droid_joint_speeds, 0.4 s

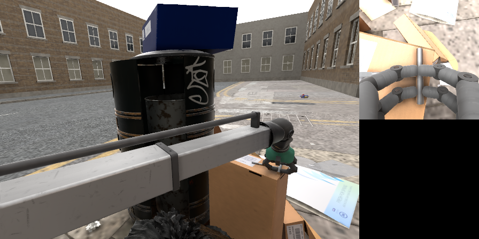R joints 31 282 287 15 -60 61, 1083 -559 566, 55 -7 -83, -12 -99 0, 0, tips 18 -7 130, 18 5 130, -18 12 131, -18 -11 131. Torso joints 441. Camera 309 -518 951, 85 46 -24, 47 -88 -4

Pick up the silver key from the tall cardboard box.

[0.00, -0.023, -0.023, 0.00, 0.00, 0.00, 1.00, 0.000, 0.000, 0.000, 0.000, 0.000, 0.000, 0.000, 0.000, 0.000, 0.000, 0.000, 0.000, 0.000]
